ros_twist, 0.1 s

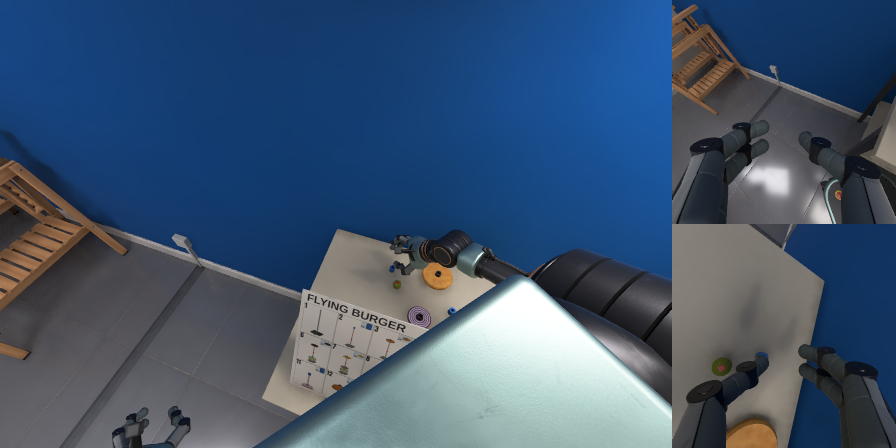R 418 -431 956, 55 8 -83, 77 -43 47, 32, tips 0 -25 146, 12 24 146, -12 24 146. L 320 239 1047, 73 0 -69, -26 -93 -27, 32, tips 0 25 146, 12 -24 147, -12 -24 147. Base. Head -30 52. Camera 115 -39 1700, 53 -31 -79, -50 -87 0

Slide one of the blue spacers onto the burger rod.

right_twist: {linear: {x: -0.007, y: -0.004, z: -0.063}, angular: {x: 0.63, y: 0.03, z: -0.43}}
right_gripper: {position: 0.033}
right_thumb: {thumb_x: 0.000, thumb_y: 0.000, thumb_z: 0.000}
right_index: {index_x: 0.000, index_y: 0.000, index_z: 0.000}
right_middle: {middle_x: 0.000, middle_y: 0.000, middle_z: 0.000}
left_twist: {linear: {x: 0.000, y: 0.000, z: 0.000}, angular: {x: 0.00, y: 0.00, z: 0.00}}
left_gripper: {position: 0.032}
left_thumb: {thumb_x: 0.000, thumb_y: 0.000, thumb_z: 0.000}
left_index: {index_x: 0.000, index_y: 0.000, index_z: 0.000}
left_middle: {middle_x: 0.000, middle_y: 0.000, middle_z: 0.000}
cmd_vel: {linear: {x: 0.000, y: 0.000}, angular: {z: 0.00}}
head: {pan: 0.00, tilt: 0.00}
